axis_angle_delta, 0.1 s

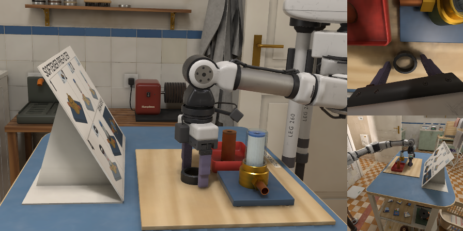R 831 -229 24, 0 -1 -100, 68 74 -1, 80. Base. Camera 1633 107 371, -87 -43 -24, -45 89 3

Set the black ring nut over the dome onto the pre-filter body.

position: 0.0 0.0 0.0; gripper: 5.5
base: 0.0 0.0 0.0
